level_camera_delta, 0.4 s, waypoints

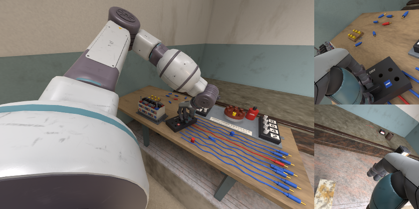R 678 138 -72, 0 100 0, 94 0 33, 119, tips 21 -14 152, 30 130 154, 6 130 155. L 179 434 535, 0 100 0, 52 0 -85, 4, tips 22 -44 153, 33 -69 155, 9 -69 154. Base. Head 70 31. Camera 498, 0 52 86, 100 0 0

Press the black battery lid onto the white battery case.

R500500500500499500500 L499488500499500500496t502479492i498511496m499510495 B500500500 E497501
